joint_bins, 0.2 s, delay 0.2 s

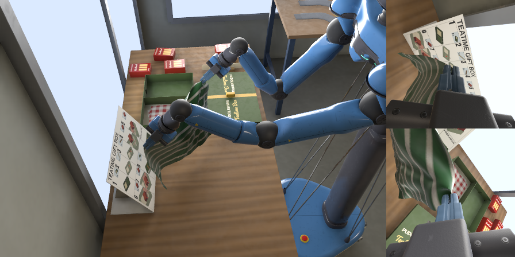R joints -2 29 119 -1 -107 -61, 635 -200 367, 66 1 -75, 66 -47 58, 2. L joints -2 63 57 0 -83 64, 847 195 397, 60 -2 -80, 71 -45 54, 3. Torso joints 740. Base. Camera 633 1012 1397, 4 -66 -75, -100 -1 -4

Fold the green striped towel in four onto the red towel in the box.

128 128 128 128 129 128 0 128 129 126 128 129 128 0 128 128 128 128
